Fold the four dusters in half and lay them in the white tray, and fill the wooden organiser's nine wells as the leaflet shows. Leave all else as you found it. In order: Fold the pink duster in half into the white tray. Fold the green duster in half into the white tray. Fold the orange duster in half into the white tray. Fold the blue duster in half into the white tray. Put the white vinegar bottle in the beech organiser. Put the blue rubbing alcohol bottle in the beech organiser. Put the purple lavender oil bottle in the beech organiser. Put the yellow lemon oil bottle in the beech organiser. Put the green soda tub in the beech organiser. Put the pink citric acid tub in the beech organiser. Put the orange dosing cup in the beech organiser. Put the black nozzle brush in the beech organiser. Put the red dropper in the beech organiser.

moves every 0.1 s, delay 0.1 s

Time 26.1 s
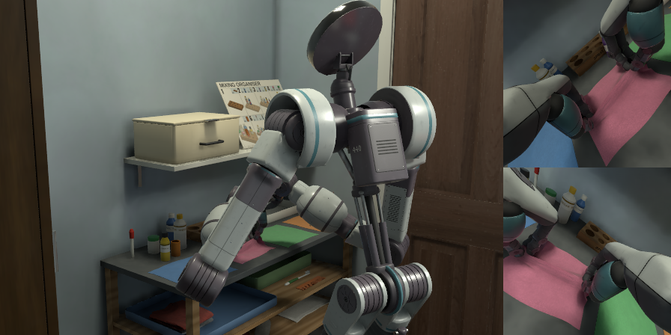C511 R506675779501600500419501559000t525557648i529575653m507559653e625669734 L478679750500600500559500419001t520457652i530440654m506431652e467654618

R500498500 L499492500
R500497500 L499491500
R500498500 L500491500
R500497500 L500490500
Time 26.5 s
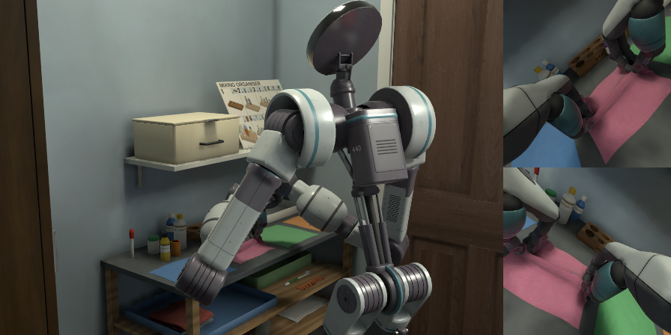C511 R506675779501600500419501559000t525557648i529575653m507559653e624669735 L478676750500600500559501419001t520457652i530439654m506431652e467653619

R500492500 L500487500
R500486501e501494516 L500484500
R500483501e504491526 L500482501
R500483501e501492522 L500482501
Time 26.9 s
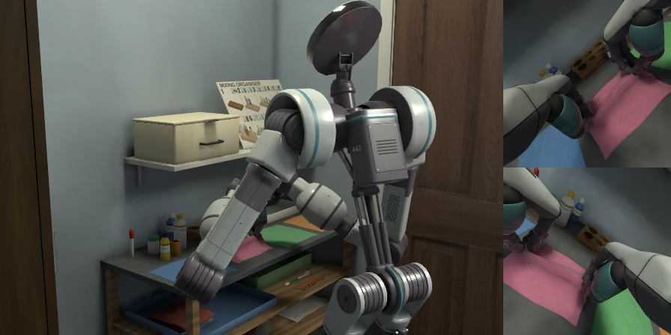C511 R506671780501600500419501559000t525557648i529575653m507559653e624668737 L478671750500600501559501419001t520457652i530439654m506431652e466653621

R500484500 L500484500499500500500
R500483500 L500483500
R500483499 L500482500
R500483500 L500483500
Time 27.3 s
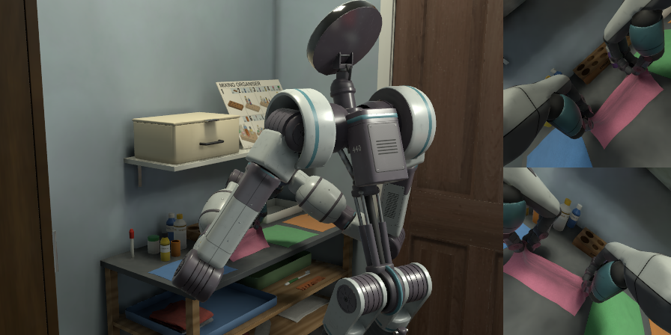C511 R506664780501600500419501559000t525557648i529575653m507559653e623666744 L478664750499600500559500419001t520457652i530439654m506431652e464653625

R499483500 L501483500
R499483500 L501482500
R500483500 L500482500
R500483500 L500484500
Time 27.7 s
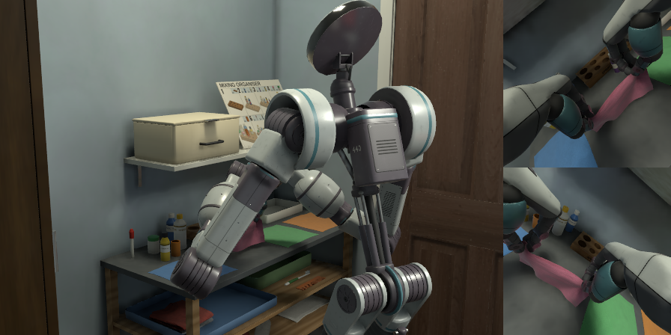C511 R506657780501600500419501559000t525557648i529575653m507559653e619665747 L478656750499600500559500419001t520457652i530439654m506431652e462653629

R500490500 L500490500
R500497500
hold
hold
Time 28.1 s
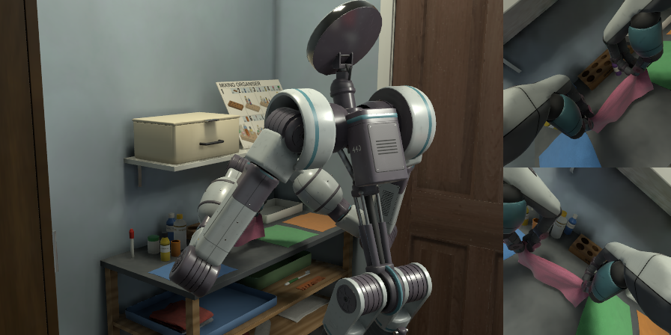C511 R506652780501600500419501559000t525557648i529575653m507559653e617664748 L478652750500600500559500419001t520457652i530439654m506431652e461653632

R500500500500500501500
hold
hold
hold
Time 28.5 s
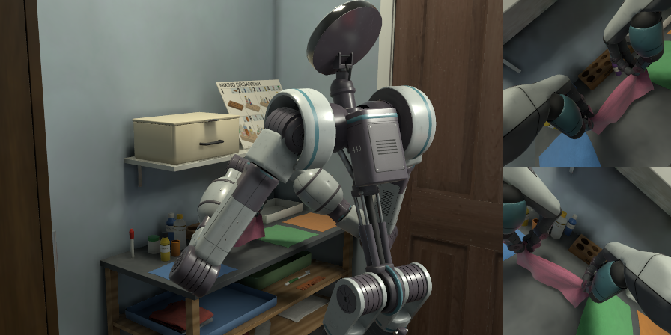C511 R506652780500600500419500559000t525557648i529575653m507559653e617664748 L478652750500600500559500419001t520457652i530439654m506431652e461653632

hold
hold
hold
hold
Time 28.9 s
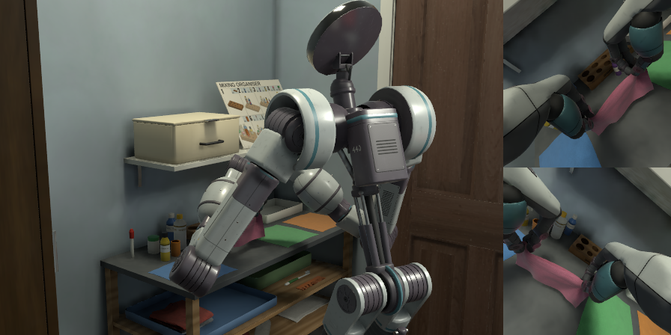C511 R506652780500600500419500559000t525557648i529575653m507559653e617664748 L478652750500600500559500419001t520457652i530439654m506431652e461653632

hold
hold
hold
hold
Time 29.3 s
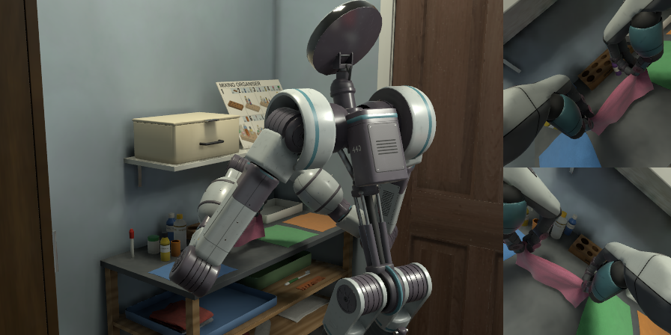C511 R506652780500600500419500559000t525557648i529575653m507559653e617664748 L478652750500600500559500419001t520457652i530439654m506431652e461653632

hold
R508500512501501500500 L509499512501501500500e501503515
R517499524501502501500 L518499524501502501500e505507530
R522500531501503502500 L522500531501503502500
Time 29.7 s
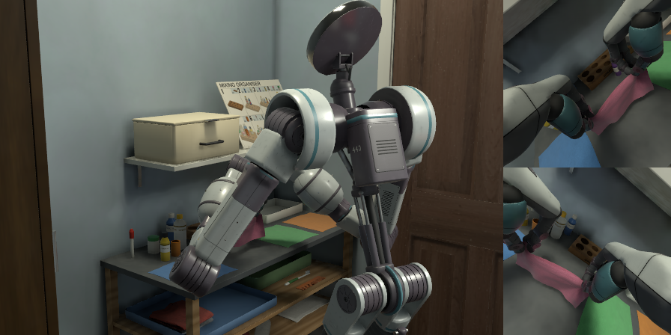C511 R508652783500600501420500560000t525557648i529575653m507559653e620663749 L480651753499600501558501419001t520457652i530439654m506431652e462654638

R523500532501504502500 L522500531501503502500
R522500529501503502500 L522500529501503502500
R521499528501503502500 L521499528501503502500
R521499528502503502500 L521500529502503501500
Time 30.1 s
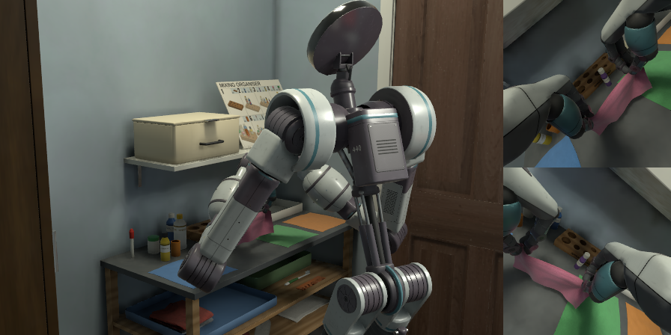C511 R516652794497600502422497563000t525557648i529575653m507559653e627662751 L488651764497600502555503417001t520457652i530439654m506431652e466657649

R522500530502504501500 L521500530502503501500
R522500530501504501500 L522499529e510502531
R521500529501503501500 L522500529501503501500
R521499529502503502500 L521500529502503502500
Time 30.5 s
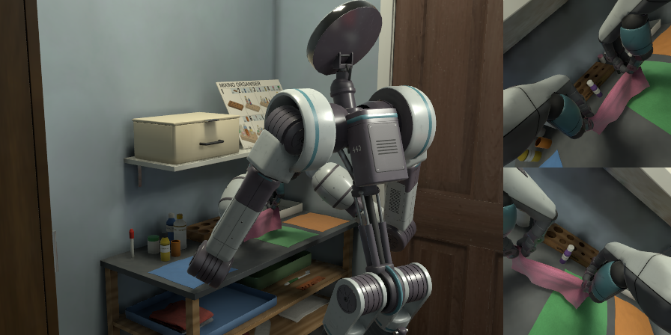C511 R525652807495600504426494567000t525557648i529575653m507559653e635661753 L497651777495600503552506415001t520457652i530439654m506431652e471659663

R521500529502504502500 L521500529502503502500
R520500531501506503500 L520499531502504502500
R519500534501508503500 L519500533501505502500
R518500535501510503500 L518501534502505502500
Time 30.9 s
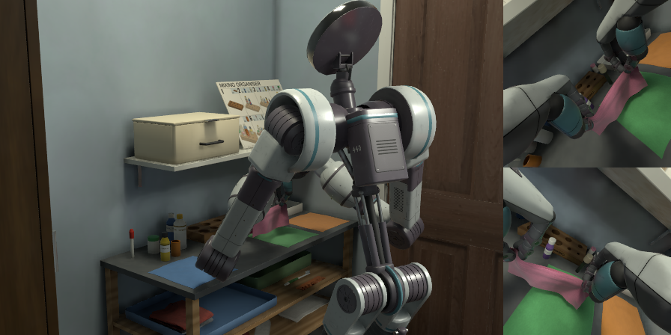C511 R533652819493600506430491571000t525557648i529575653m507559653e642659754 L506651789492600506547509412001t520457652i530439654m506431652e476659676

R518500535501511503500 L518501535502504502500e508495528
R518500534502510503500 L518501534502505503500
R519500534502510503500 L517500534502505503500
R519500534502510503500 L518500534502505502500
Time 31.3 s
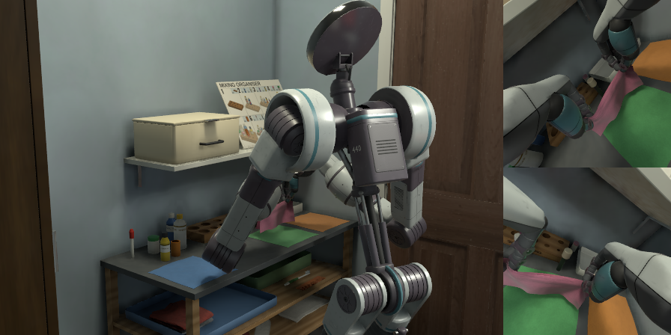C511 R540652834489599508441487580000t525557648i529575653m507558653e644658755 L514651804489599508541512410001t520457652i530439654m506431652e480656689

R518500534501510503500 L517500534502505502500
R514500534501509502500 L513501532502504503500
R510500533501508502500 L509501531503502504500
R507500532501507502500 L506502531504502504500
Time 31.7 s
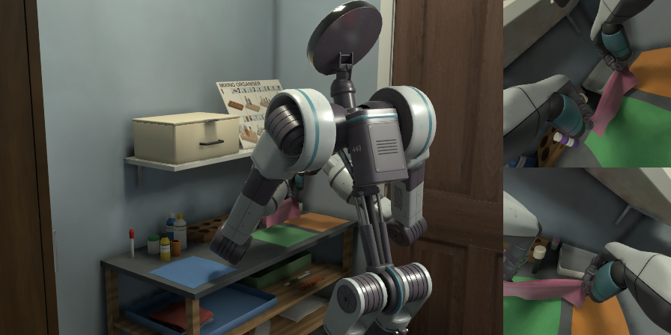C511 R548652849486599510454484587000t525557648i529574653m507558653e643658756 L521651819485598511535515407001t520456652i530439654m506431652e485654700

R507500531501507502500 L506502530504502504500e504491518
R507500532500507501500 L506502530503502504500
R507500532500506501500 L506501530503502504500
R507501532500506502500 L506502530503502503500
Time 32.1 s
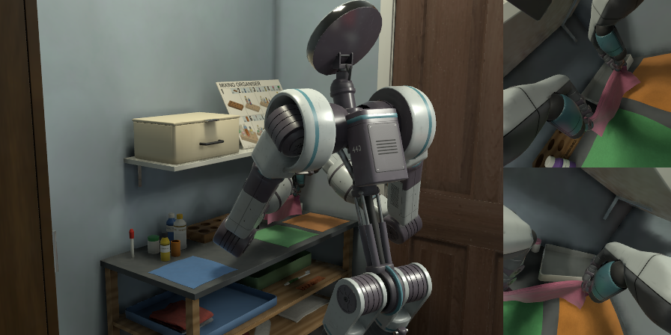C511 R550652862485598512463483591000t525557648i529574653m507558653e640656761 L524651832480597515531521407001t520456652i530439654m506431652e488650708

R507500530501506502500 L506502528503502503500
R505500519501504501500 L503501517
R502499507501502500500 L500501506501501501500
hold
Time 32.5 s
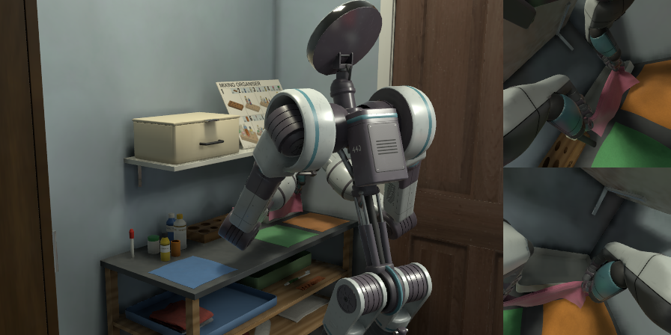C511 R553652874484598513470483594000t525557648i529574653m507558653e637654765 L526652844476595519528525408001t520456652i530439654m506431652e491647715

hold
hold
hold
hold
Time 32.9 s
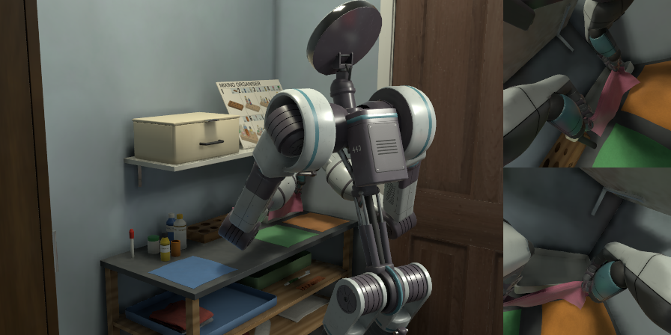C511 R553652874484598513470482594000t525557648i529574653m507558653e637654765 L526651844476595519528526408001t520456652i530439654m506431652e491647715

hold
hold
hold
hold
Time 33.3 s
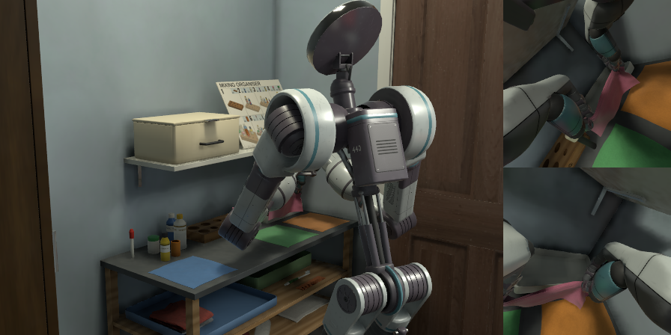C511 R553652874484598513470482594000t525557648i529574653m507558653e637654765 L526652844476595519528526408001t520456652i530439654m506431652e491647715

hold
R499501506 L498502505500500501500
R497502512501500501500 L497504512501500502500
R497503516 L496505516
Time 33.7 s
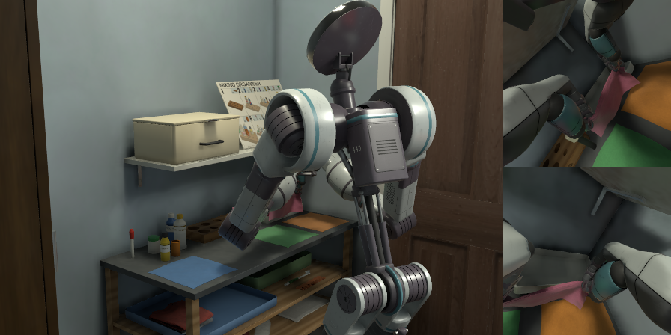C511 R553652875484598514471482594000t525557648i529574653m507558653e636653765 L526652845475595520528526408001t520456652i530439654m506431652e492646716

R497504516501500501500 L496505516502500501500e499495507
R496503515501500502500 L496503516502500502500
R496504514502500502500 L495504515502500502500
R495504515 L495505515502500502500
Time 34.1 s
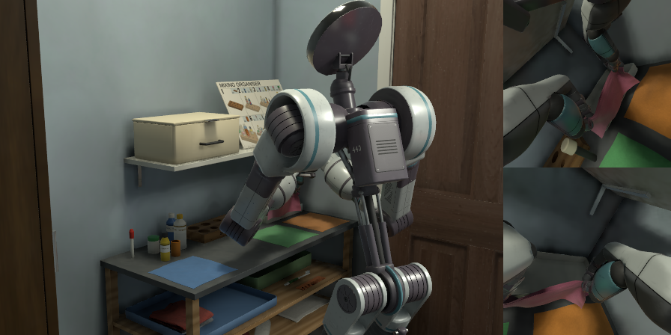C511 R551654882482597515471480594000t525557648i529574653m507558653e633652768 L525653853472594522527529408001t520456652i530439654m506431652e493643720

R493504516501500501500 L493506516502500502500
R491504517501500501500 L491506517502500502500
R491505517501500501500 L490506516502500502500
R492505516502500502500 L491506515502500502500
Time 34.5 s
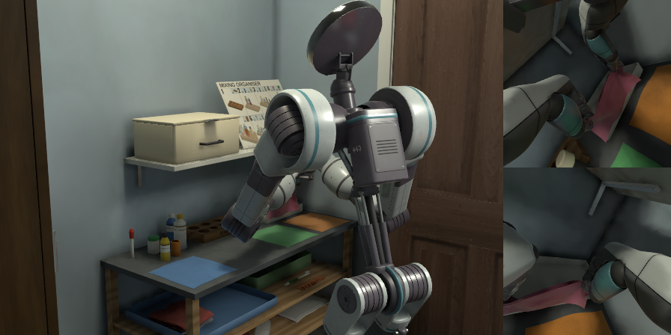C511 R548656888480597516471479593000t525557648i529574653m507558653e631650771 L522655859470592524526532409001t520456652i530439654m506431652e494642722

R492504516 L491506515502500502500
R492506515 L491507515
R491507514 L490507514e497493506
R490509514 L489508514500501499500
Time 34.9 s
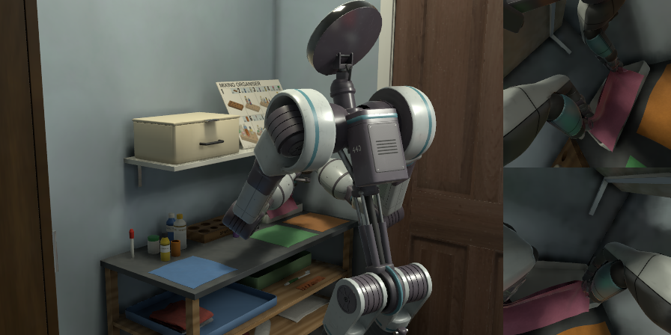C511 R544658896479596517471477593000t525557648i529574653m507558653e625648774 L518658867467591526526535410001t520456652i530439654m506431652e494639726

R490509513 L488509513499500498500
R490507513 L489509513499500498500
R491507514 L490508513499500498500
R491508514 L489508514
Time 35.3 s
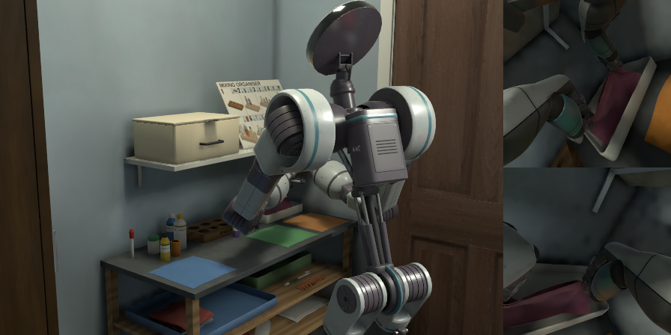C511 R540661901479596517471477593000t525557648i529574653m507558653e622646776 L514661872469592524526533409001t520456652i530439654m506431652e494637728

R491508513 L489509513499500499500
R492508510 L491509510499500498500e497491507
R492507508500499499500 L493508508499499497500e494490507
R494507507500498499500 L493506507499499497500e494489507
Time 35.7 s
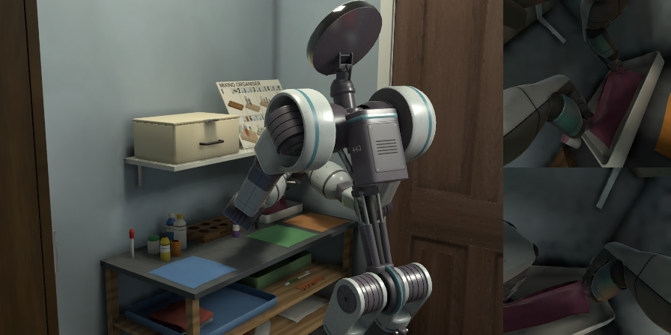C511 R537665906479596517471477593000t525557648i529574653m507558653e617643779 L510665877471593523527531409001t520456652i530439654m506431652e495634731

R494508507500498499500 L494508506499498497500e495491507
R495506508500498499500 L494507507499498497500e496490507
R494507507500498498500 L494508506498498497500e497490507
R494507507500497499500 L493507507498499497500e497489507
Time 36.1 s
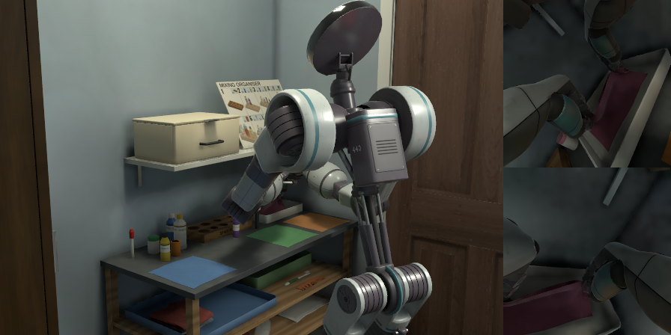C511 R534668909480597516468478592000t525557648i529574653m507558653e614641782 L508668880474594520531528409001t520456652i530439654m506431652e493629735

R494507506500497499500 L493507507499499497500e497489507
R495507506500498499500i500485494 L494508506499499497500e497490507
R494508505500498498500 L495507505498499497500e498490507
R494508505500498498500 L495508505498498497500e499490507
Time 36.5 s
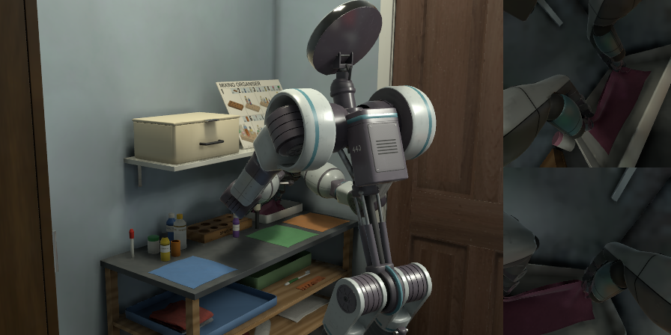C511 R532671912482597515464479591000t525557648i529574653m507558653e612637785 L505671883478596518533525409001t520456652i530439654m506431652e492625738

R494507505500498499500 L494507505498498497500e499489508
R495508505499498499500 L494507505498499497500e499489508
R495508504499498499500 L495507504498499496500e500491507
R496503503 L496504503e500494505
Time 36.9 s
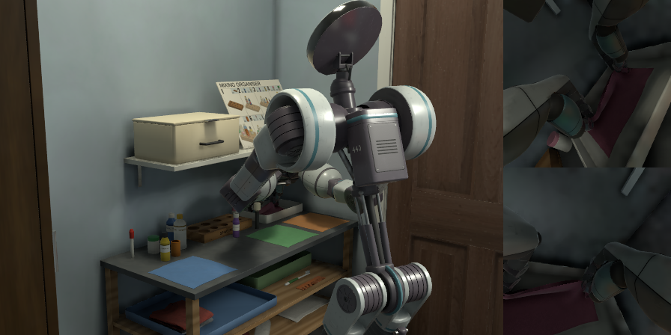C511 R529675914483598514461481590000t526557648i529574653m507558653e609635787 L503674885481597514537520409001t520456652i530439654m506431652e491620741

Le500498502
hold
hold
R501500500 L500500500
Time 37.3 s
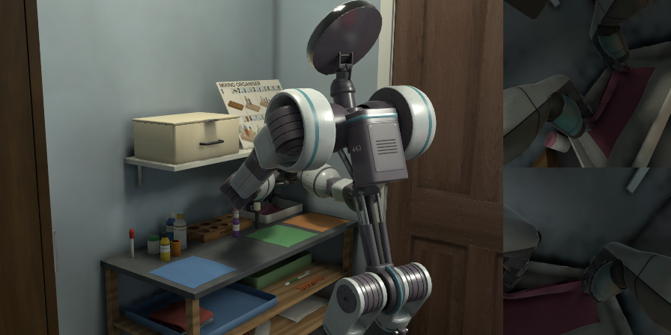C511 R528676914484598513460481590000t526557648i529574653m507558653e608634788 L502675885484598513538519409001t520456652i530439654m506431652e491619742

Lt505468487
R499501501t499509496i500490496m499498497 L499500501t504476491i499514493m501501499
R498500502t497493502i500498500m498511500 L498500502t502493498i500493501m500495502e497494504
R497500502t496481505i500504502m499514501 L498500502t501506501i500490499m500491503e495491505
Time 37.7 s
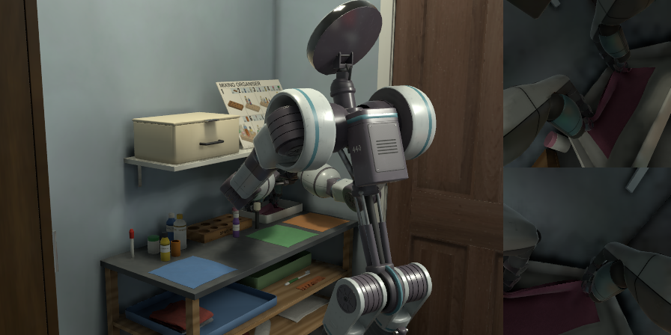C511 R528676914484598513460481590000t526557648i530575653m507558653e608634788 L502675886484598513538519409001t520456652i529439654m506430652e491619742

R498500502t495479505i500505502m500517502 L497500502t502509501i501484500m500491502e495492504
Rm500513501 Lt501511502i501484500m500491502e497495503
Rt499495501m500507501 Lt500505501i500491501m500494501
R500500500500499500500 Lt500501500i500498500m500496501
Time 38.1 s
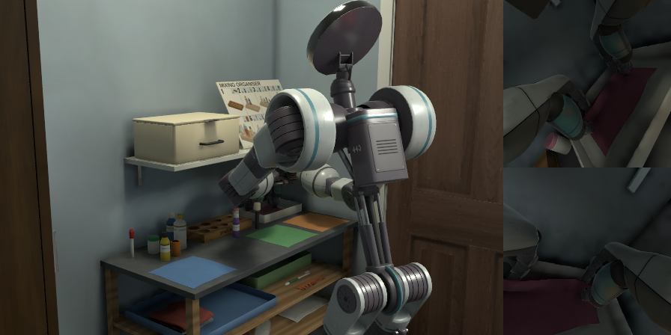C511 R528676915484598513460481590020t521537653i530579655m506577654e607633788 L501675886483598513538519409021t521463653i530422654m506422654e490616743

Li500502500
Lt500499500
Lm500501500
Lm500502499
R500499500 L500499500
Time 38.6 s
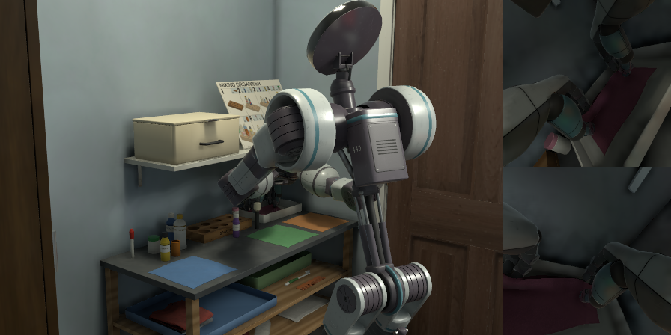C511 R528676915484598513459481589023t521536654i530579655m506579655e607633788 L501675886484598513538519409023t521463653i530421655m506419655e489616743

R499495500500501500500 L500495500500500501500m500502500
R499490501500501501500 L499491500
R499488501501501501500 L499488501501501501500
R500488500501501501500 L499488501501501501500
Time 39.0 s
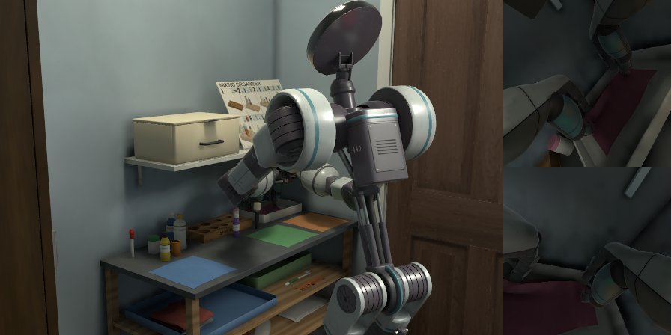C511 R527673915483598514460480590023t521536654i530579655m506579655e607633788 L501673886483598514537519409022t521463653i530421655m506421655e489615743

R499489500 L500488501501501502500
R500488500501501502500 L500488500
R504489496501502502500 L503489495501502503500
R508490492500504502500 L507490490503503505500
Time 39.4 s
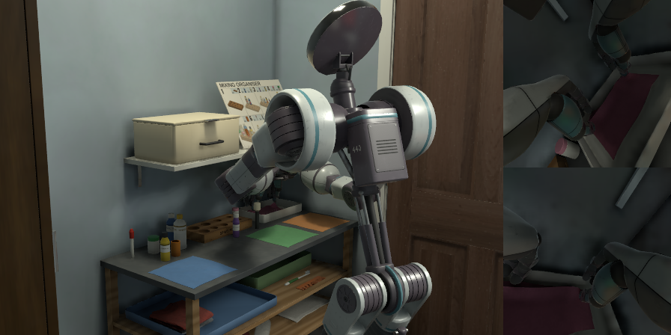C511 R527668915481597515462478590023t521536654i530579655m506579655e607633788 L501667887481597515536521409022t521463653i530421655m506421655e487614743

R510489490500504502500 L510490488503503505500
R510488489500504502500 L510489488503503505500
R511489489500505502500 L510489488503503506500
R511491489500505502500 L511491487503503505500e489504492
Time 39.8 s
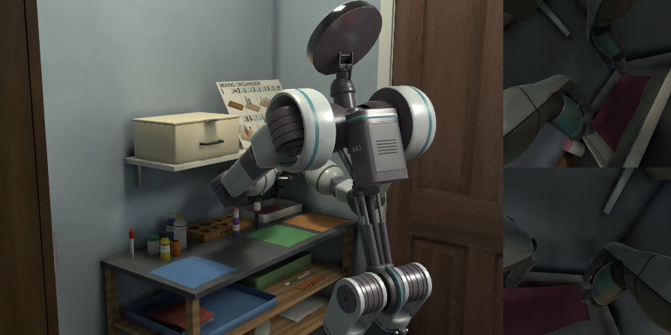C511 R531663911479596517468477592023t521536654i530579655m506579655e611637785 L504663882474594521529528409022t521463653i530421655m506421655e482617739

R513492485 L512492484502501504500e489504491
R515493481 L515493479502500503500
R517495478 L518495476
R518494477 L517494477501500502500
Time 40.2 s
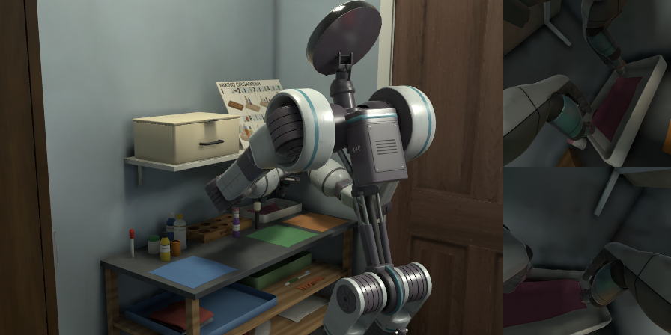C511 R537660904479596518472476593023t521536654i530579655m506579655e617643780 L510660874469592525526534409022t521463653i530421655m506421655e478620735

R517494477 L517493477501500502500
R516496479 L515495479501500502500e495505492
R510497488 L509497487
R503499496 L504499495
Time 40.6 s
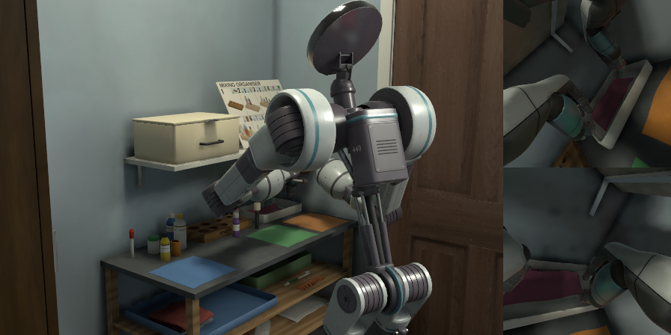C511 R544657895478596518472476593023t521536654i530579655m506579655e625648774 L517657865467590527525536410022t521463653i530421655m506421655e476624731

hold
hold
hold
hold
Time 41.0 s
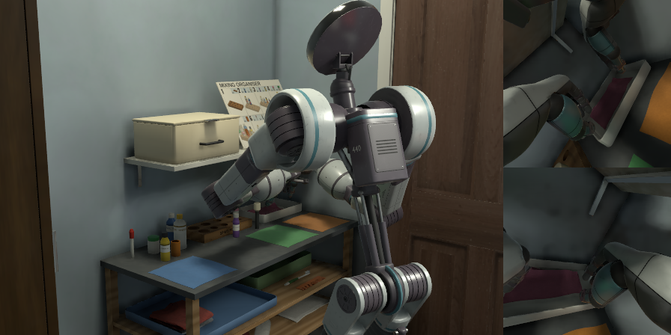C511 R544658895479596518472477593023t521536654i530579655m506579655e626648773 L517657865467590527525536410022t521463653i530421655m506421655e476624730

R508499486499500499500t500499500i500502500m500502500 L507499487498500498500t500503500i500497500m500497500
R515498474498500498500t500495500i500505500m500505500 L515497475497500496500t500506500i500493500m500493500
R520497467497500497500t500492500i500508500m500508500e524509486 L519496467496500495500t500509500i500491500m500490500e494509489
R519496467497499497500t500489500i500510500m500510500 L517495466496500495500t500511500i500490500m500489500e493507490
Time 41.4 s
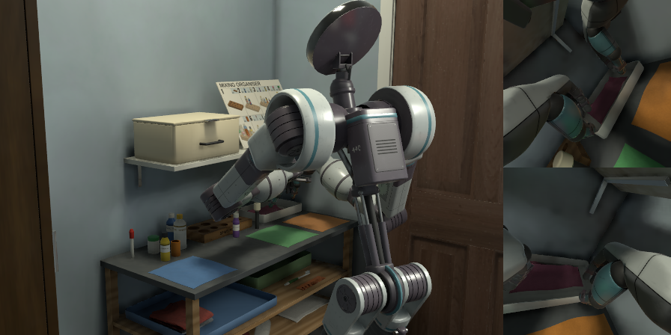C511 R548657888480597516471479593029t521533654i530583655m506583655e629650770 L521657858470592524526532409031t521468653i530416655m506416655e475626728

R511501463498496496500t501489500i500511500m500511500 L509500463496498495500t500511500i500489500m500490500e491509485
R501505459498492496500t501489500i500511500m500511500 L501505460495497494500t500511500i500489500m500490500e489513479
R497506457498490495500t500490500i500510500m500510500 L496506458495496493500t500509500i500491500m500492500e487513476
R496506457498490495500 L495506457495496493500e487513475
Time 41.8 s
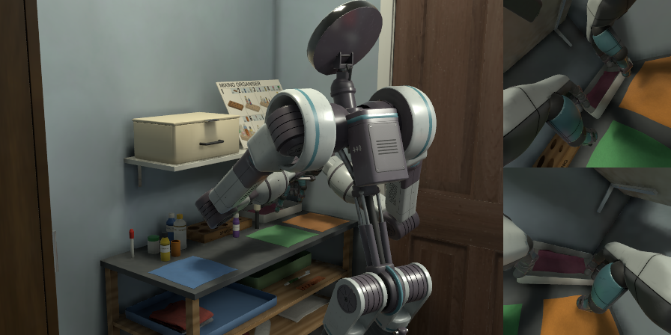C511 R552657872484598513463482591057t522520654i530597655m506597655e639654764 L525657842478596518531525408058t521481654i530402655m506402655e471630721

R497506456498490496500 L496505456495496494500e487512475
R497507458498489496500 L496506458495495494500e489512475
R495509463498487495500 L495509464495494494500e492512477
R493512469497486495500 L492512470496492495500e496512479
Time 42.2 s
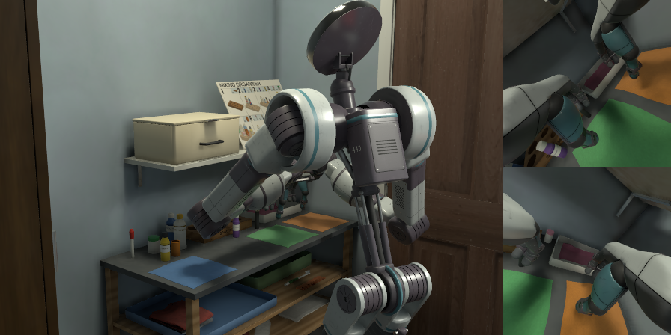C511 R551660854489599509449486585066t521515654i530601655m506601655e646656758 L524659824486598512538516409065t521485653i530399655m506399655e466635710

R492514473496486495500 L492514472496491495500e497512481
R492514473496486496500 L492513473496491495500
R492514472497485496500 L492513473496492495500
R493513472497485496500 L493513473496492495500
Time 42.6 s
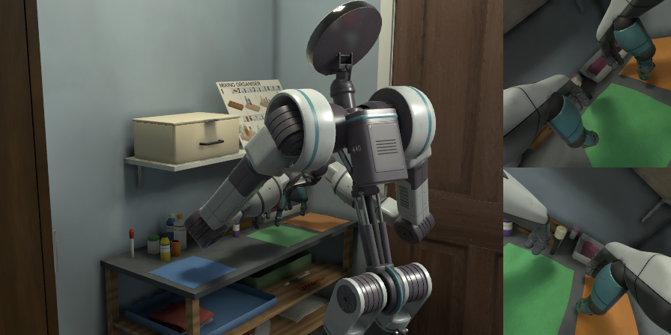C511 R548666842495600504432494573066t521515654i530601655m506601655e651655757 L521665812493600506550508414066t521485653i530399655m506399655e464640702

R493513473497486496500 L493513473496492496500
R492513474497487496500 L493512475497492496500
R495508484498491497500 L495509484498495498500
L498503495499498499500
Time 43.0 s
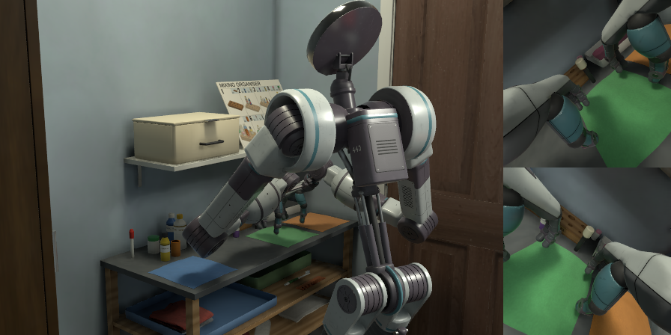C511 R545671830501600500419500558066t521515654i530601655m506601655e654654757 L518670800499600501560501420066t521485653i530399655m506399655e464645692

hold
hold
L500500500
hold
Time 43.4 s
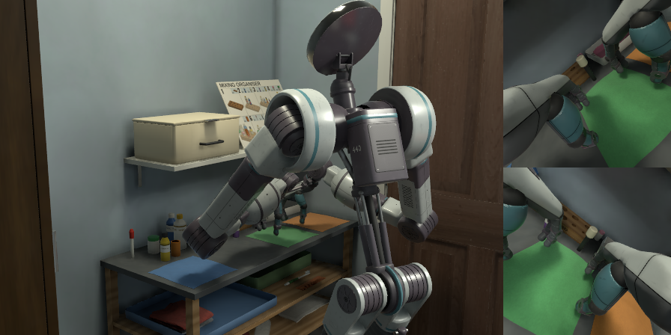C511 R545671830501600500418501557066t521515654i530601655m506601655e655654757 L518671800500600500560501420066t521485653i530399655m506399655e464646691

hold
hold
L500500500
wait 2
R500505500 L499505500
R500510500 L499509501
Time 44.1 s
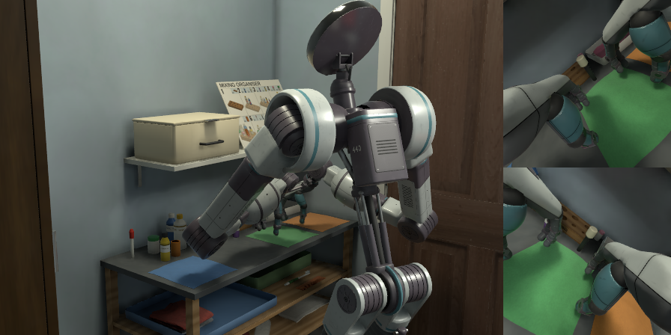C511 R545671830501600500418501557066t521515654i530601655m506601655e655654757 L518671800499600500560501420066t521485653i530399655m506399655e464646691

R500513500 L500512501e499500498
R500512501 L501511501
R501512501 L500512501
R501512500 L500512501
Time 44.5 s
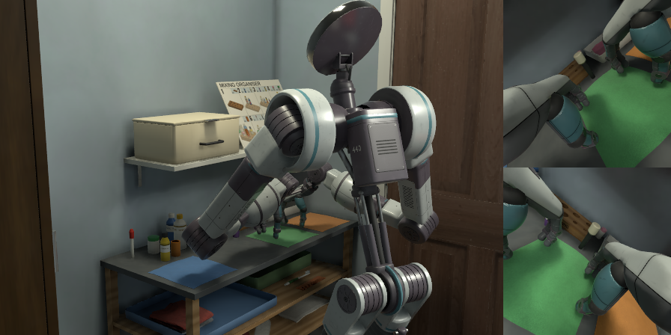C511 R545676830501600500418501557066t521515654i530601655m506601655e655655756 L518675800499600500560501420066t521485653i530399655m506399655e463646690

R500507500 L500507501
R500503500
hold
hold
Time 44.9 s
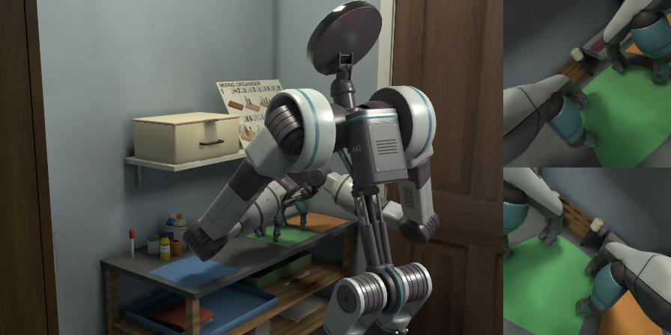C511 R545679830501600500418501557066t521515654i530601655m506601655e655655755 L518678801499600500560501420066t521485653i530399655m506399655e464647689

hold
hold
L501500500
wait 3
R500501500 L500501500
R500502500 L500502500
R500504500 L500503500
R500504500 L500504500
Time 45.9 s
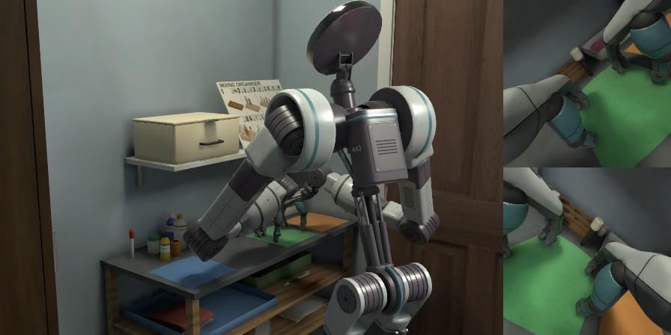C511 R545679830501600500418501557066t521515654i530601655m506601655e655655755 L518679801499600500560501420066t521485653i530399655m506399655e464647689

R500504500 L500504500m500499500
R500504500 L500504500
R500504500
R500505500
